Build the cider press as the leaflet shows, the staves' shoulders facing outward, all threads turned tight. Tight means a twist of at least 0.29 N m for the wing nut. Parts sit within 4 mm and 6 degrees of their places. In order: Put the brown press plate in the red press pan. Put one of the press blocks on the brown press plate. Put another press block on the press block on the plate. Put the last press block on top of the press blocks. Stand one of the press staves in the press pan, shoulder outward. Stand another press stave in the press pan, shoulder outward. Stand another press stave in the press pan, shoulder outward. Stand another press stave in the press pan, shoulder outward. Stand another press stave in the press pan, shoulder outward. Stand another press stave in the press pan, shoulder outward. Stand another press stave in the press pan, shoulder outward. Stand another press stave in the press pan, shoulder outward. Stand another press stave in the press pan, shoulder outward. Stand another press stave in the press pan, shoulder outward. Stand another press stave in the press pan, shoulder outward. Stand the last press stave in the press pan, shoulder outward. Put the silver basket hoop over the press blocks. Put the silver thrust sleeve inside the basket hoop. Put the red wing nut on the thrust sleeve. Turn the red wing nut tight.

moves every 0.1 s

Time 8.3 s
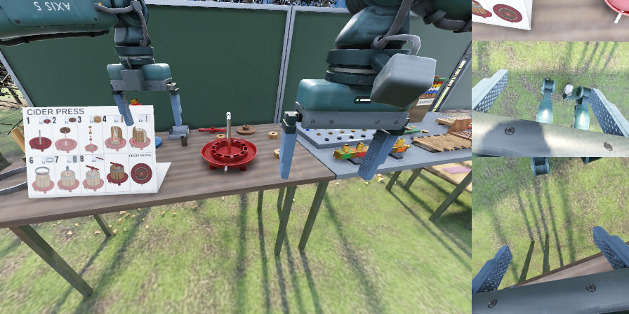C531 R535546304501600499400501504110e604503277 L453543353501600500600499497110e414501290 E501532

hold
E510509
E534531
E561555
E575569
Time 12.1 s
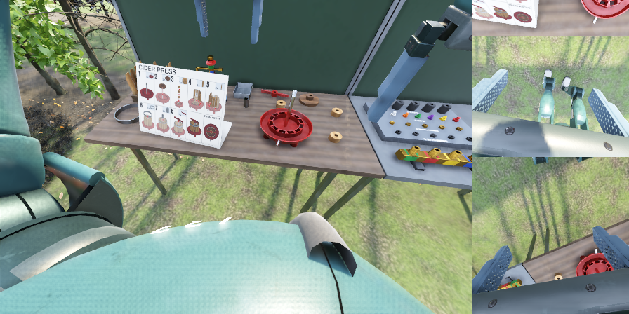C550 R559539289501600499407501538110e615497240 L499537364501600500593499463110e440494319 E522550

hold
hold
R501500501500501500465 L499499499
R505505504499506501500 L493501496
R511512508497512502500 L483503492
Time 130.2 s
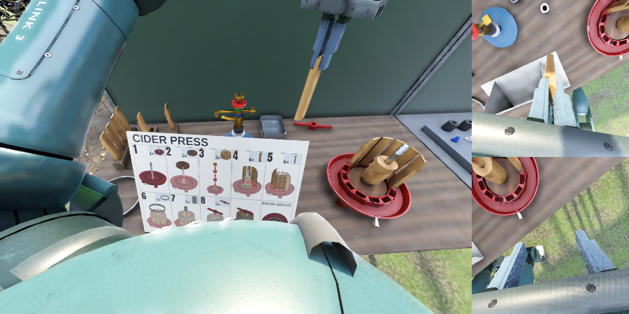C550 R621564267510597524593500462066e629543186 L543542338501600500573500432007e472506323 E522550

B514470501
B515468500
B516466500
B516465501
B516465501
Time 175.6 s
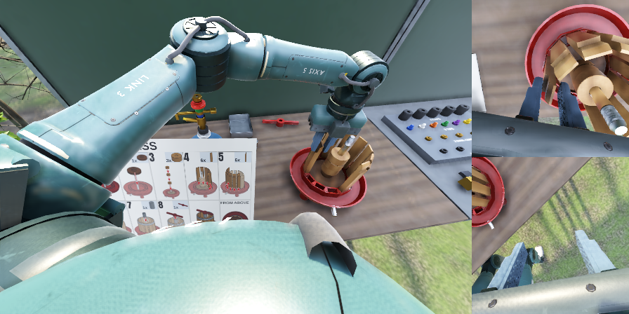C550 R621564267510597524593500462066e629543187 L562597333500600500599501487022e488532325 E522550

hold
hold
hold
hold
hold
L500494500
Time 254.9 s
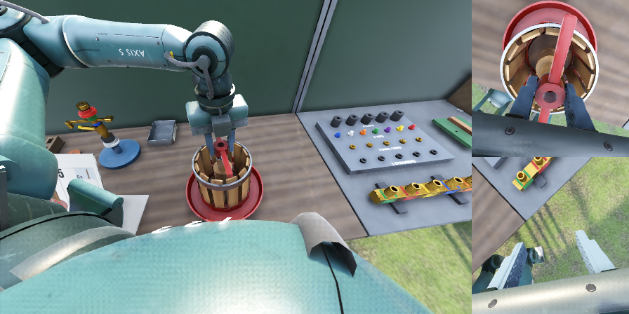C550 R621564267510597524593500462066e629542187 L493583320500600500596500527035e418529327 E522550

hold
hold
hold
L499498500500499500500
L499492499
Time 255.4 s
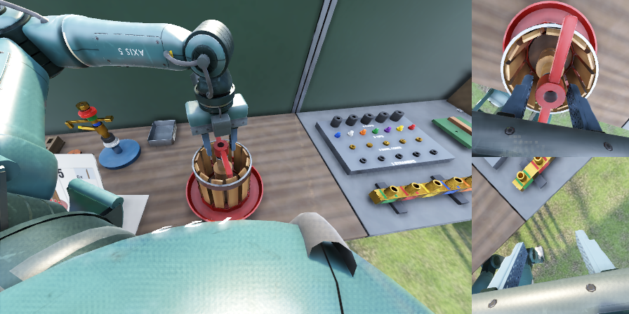C550 R621564267510597524593500462066e629542187 L493583320500600500596500528046e418529327 E522550

L499487499
L499485500
L497486496500500500460
L489490486500500500460
L482497480500500500460
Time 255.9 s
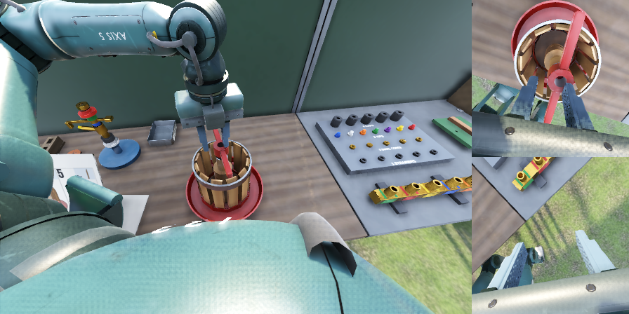C550 R621564267510597524593500462066e629542187 L490576316500600500596500528030e416526326 E522550

L478507485500500500466
L479515498
L483518515
L494515530
L510508539e511501507
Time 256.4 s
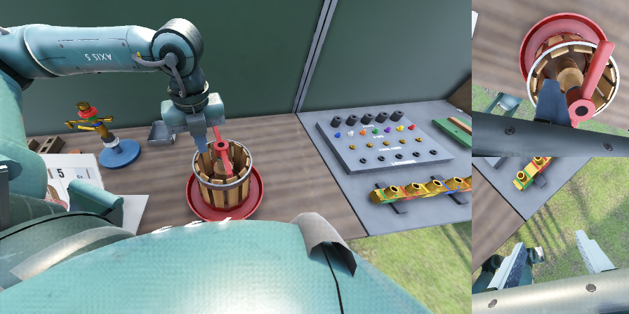C550 R621564267510597524593500462066e629542187 L483583323501600499596500528000e407532321 E522550

L527503537e529496517
L542501522e542494522
L547501499501500500500e546494521
L540501476e540493515
L524500460
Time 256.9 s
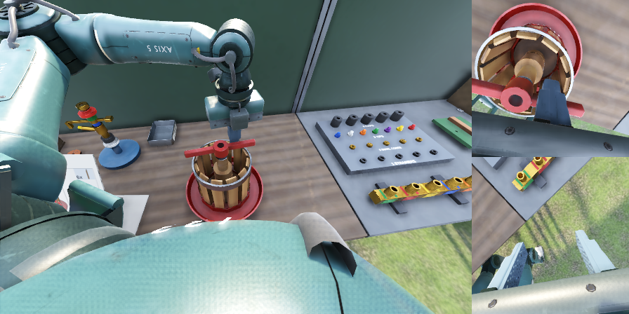C550 R621564267510597524593500462066e629542186 L502584323499600500596501528000e426529330 E522550

L501500453
L479500458
L460500476
L453500497
L458500520
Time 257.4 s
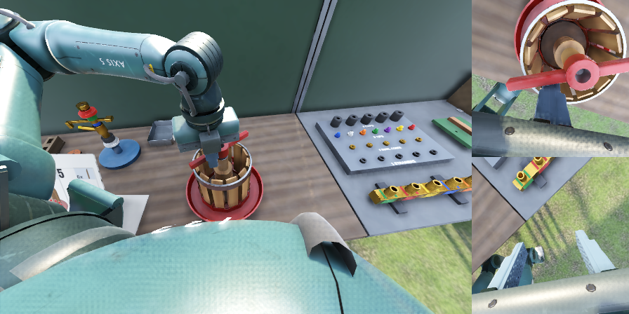C550 R621564267510597524593500462066e629542187 L487584312500600500596500528000e415530326 E522550

L473501538e466506481
L496501546
L518501544
L537501527
L547500507
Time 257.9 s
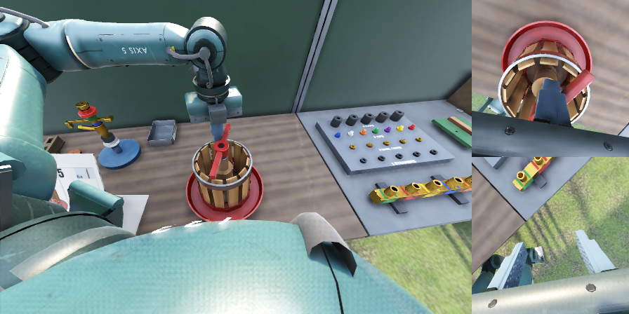C550 R621564267510597524593500462066e629542187 L494584330500600500596500528000e416531326 E522550

L544500483
L530501464
L507500453e512492503
L485500456e492492496
L465501470
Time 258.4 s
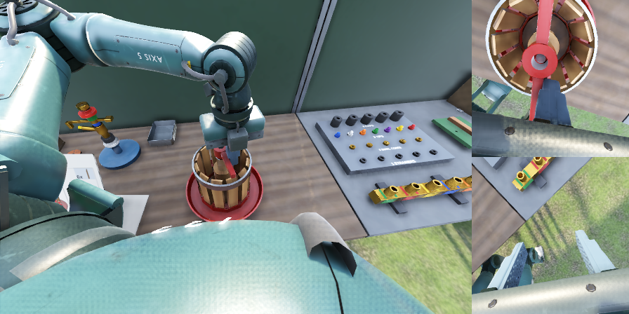C550 R621564267510597524593500462066e629542187 L498585311500600501596500528000e427528331 E522550

L454501490
L454501514
L466501533
L488501545
L511501546
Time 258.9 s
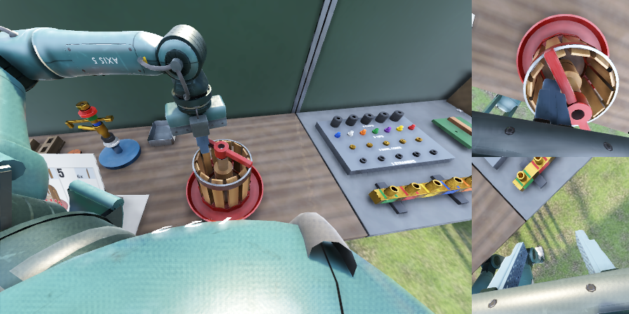C550 R621564267510597524593500462066e629542187 L484585324500600500596500528000e408532322 E522550

L533501534e533494519
L545500514
L546500490
L535501469
L516500455
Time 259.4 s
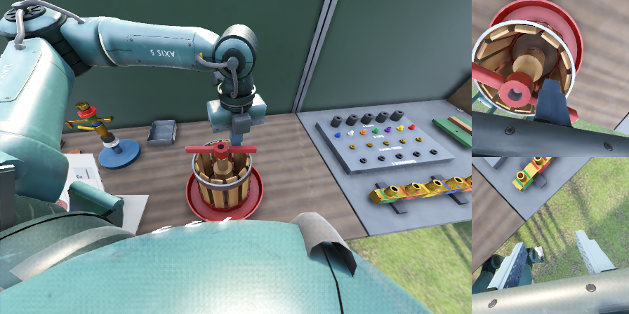C550 R621564267510597524593500462066e629542187 L503585321499600500596501528000e428530331 E522550

L493500453
L470500464e474496491
L456500483
L453500506
L462501528
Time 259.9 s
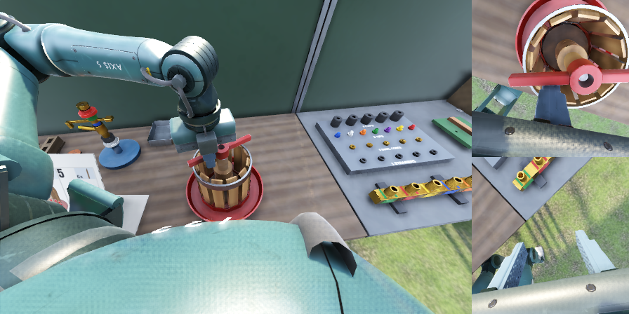C550 R621564267510597524593500462066e629542187 L485585313500600500596500528000e413530325 E522550

L481501543
L503501547
L527501539
L542501521e542493522
L547500497e546491520
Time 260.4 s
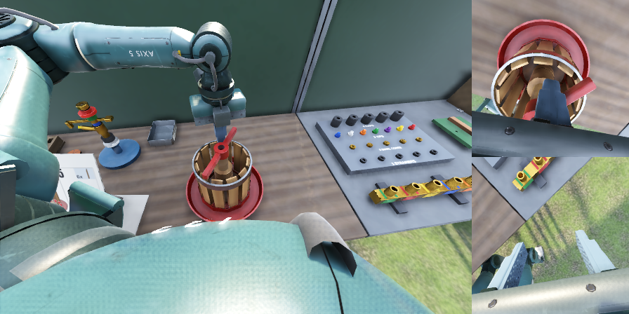C550 R621564267510597524593500462066e629542187 L495586330500600499596501528000e418532327 E522550

L540500475e540493515
L522500459e525495508
L500500453e507495501
L476500459
L458501475
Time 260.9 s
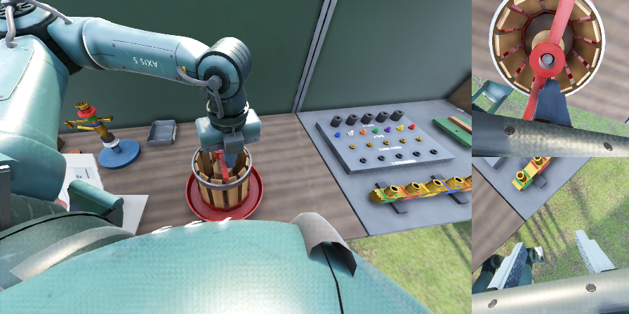C550 R621564267510597524593500462066e629542187 L496586310500600501596500528000e426529330 E522550

L449501496
L453501513
L467501520
L480500518
L492500510
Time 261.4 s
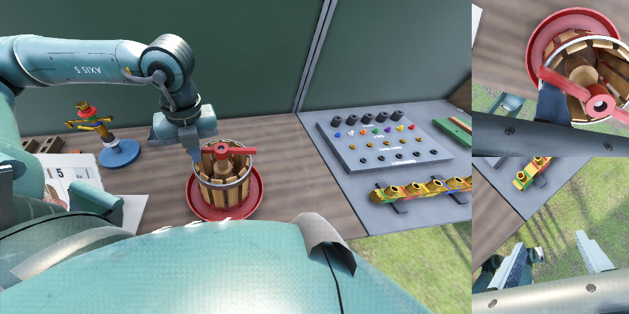C550 R621564267510597524593500462066e629542187 L478586316500600500596500528000e403534319 E522550

L498500503
hold
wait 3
L501500501
hold
L501500500
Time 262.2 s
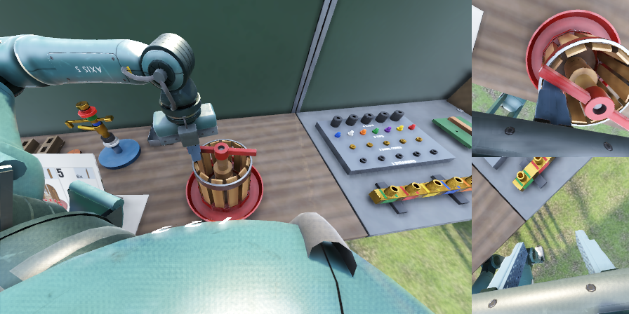C550 R621564267510597524593500462066e629542187 L478586317500600500596500528000e403534319 E522550

hold
hold
hold
L500500502
L499500504
L499500506
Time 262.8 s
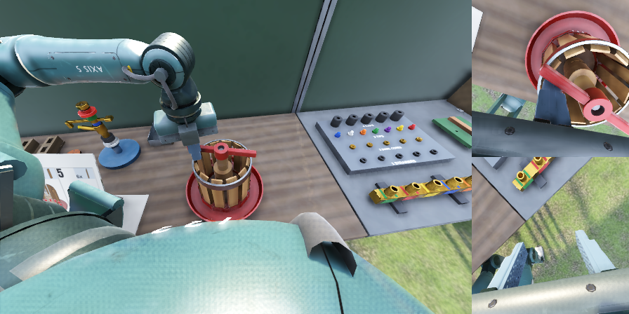C550 R621564267510597524593500462066e629542187 L478586318500600500596500528000e403534319 E522550

L499500506
L499500506
L499500505
L499500506
L499500507
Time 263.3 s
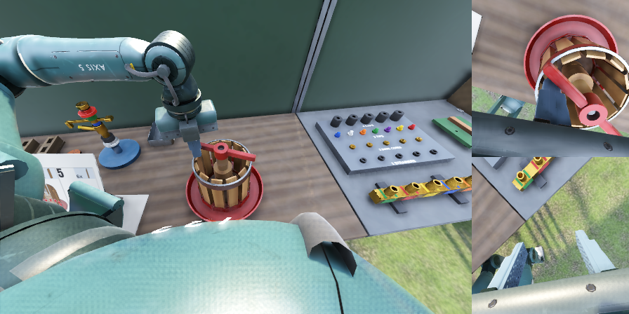C550 R621564267510597524593500462066e629542187 L478586320500600499596500528000e403534319 E522550

L500500507
L500500507
L500500508
L499500501500500500500
hold
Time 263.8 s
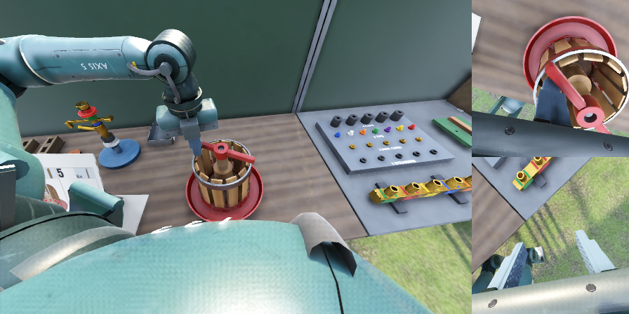C550 R621564267510597524593500462066e629542187 L478586321500600499596500527000e403534319 E522550

hold
hold
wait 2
L499498499501499500500
L499494498501499500540
L500488497500500500540
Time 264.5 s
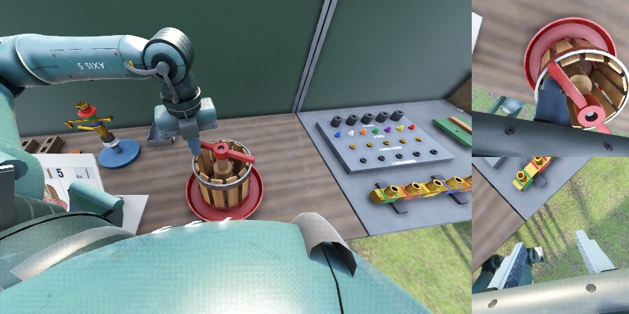C550 R621564267510597524593500462066e629542187 L478585321500600500596500528000e403534319 E522550

L500481497500500500540
L498476499500500500540
L494472501500500500540
L483472502500500500534
L472473503
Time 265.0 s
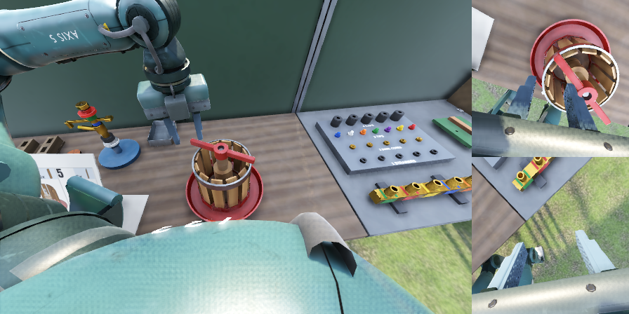C550 R621564267510597524593500462066e629542187 L474572320500600500596500528043e400530316 E522550

L464476504
L463479505500500501500
L470484504
L481489502
L491495501
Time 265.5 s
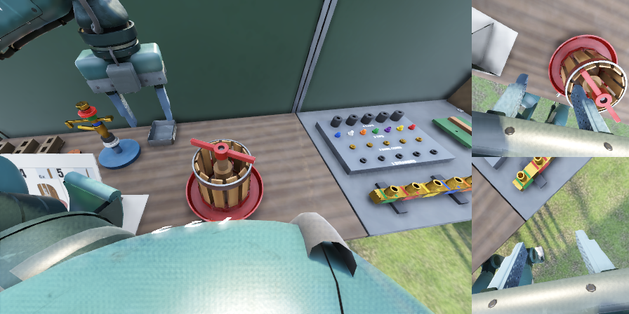C550 R621564267510597524593500462066e629542187 L458561322500600500596500528059e389533305 E522550

hold
hold
hold
hold
hold
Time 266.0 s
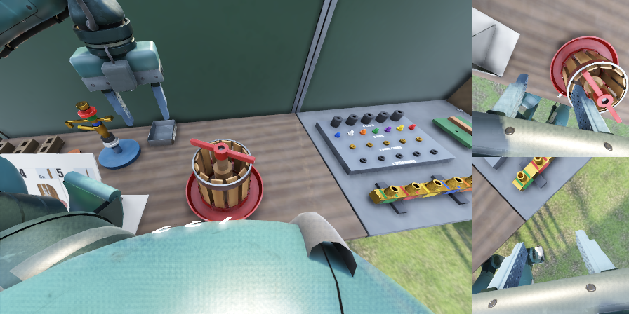C550 R621564267510597524593500462066e629542187 L457561322500600500596500528059e389533305 E522550

hold
hold
hold
hold
hold
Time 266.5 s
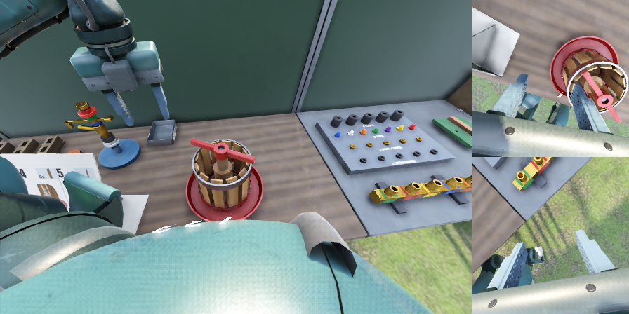C550 R621564267510597524593500462066e629542187 L458561322500600500596500528059e389533305 E522550

done
